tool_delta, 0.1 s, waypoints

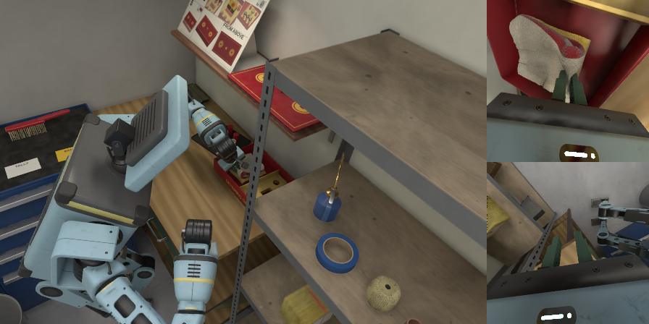R -53 1031 583, 0 100 0, -99 0 -17, 26. L 64 1122 1152, 27 89 36, -73 43 -53, 8. Base. Camera 1182, 6 68 73, 100 -9 0

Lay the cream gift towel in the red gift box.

R500500500500500500500 L500500500501500500520 B500500500
